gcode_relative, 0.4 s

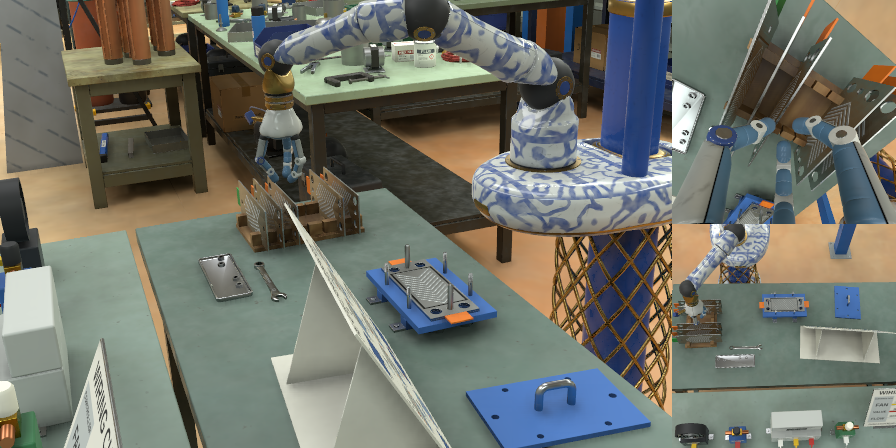R 592 -171 134, 1 0 -100, -100 -3 -1, 24, tips 0 -20 147, 17 10 146, -17 10 146. Base. Camera 1025 1493 703, -29 -88 -37, -94 33 -5

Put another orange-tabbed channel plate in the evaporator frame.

G91 G1 X4.1 Y-0.8 Z-24.1 A0.0 B0.1 C-0.6 S1.6
M100 (thumb) 0.0 7.4 -2.6
M100 (index) -8.1 -5.6 -3.9
M100 (middle) 8.2 -4.6 -4.0
